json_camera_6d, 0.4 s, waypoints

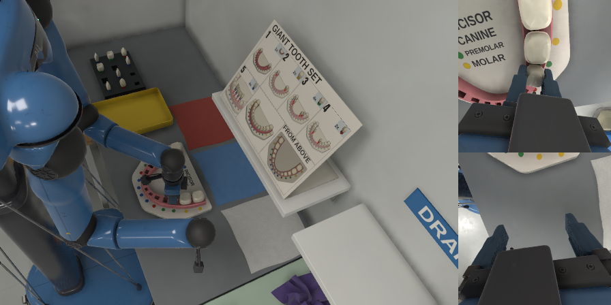R -119 259 1173, -22 25 94, 94 -21 27, 94. L -193 153 1326, -11 57 81, 1 82 -58, 26. Base. Camera 1252, 10 -57 -81
{"right": {"position": [-0.119, 0.259, 1.173], "rotation": [-0.271, -0.943, 0.191, 0.938, -0.215, 0.273], "gripper": 0.094}, "left": {"position": [-0.193, 0.153, 1.326], "rotation": [0.994, 0.053, 0.091, 0.009, 0.817, -0.577], "gripper": 0.026}, "base": [0.000, 0.000, 0.000]}

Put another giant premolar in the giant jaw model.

{"right": {"position": [-0.119, 0.260, 1.173], "rotation": [-0.271, -0.944, 0.190, 0.938, -0.215, 0.273], "gripper": 0.094}, "left": {"position": [-0.194, 0.161, 1.337], "rotation": [0.994, 0.053, 0.090, 0.009, 0.817, -0.577], "gripper": 0.000}, "base": [0.000, 0.000, 0.000]}
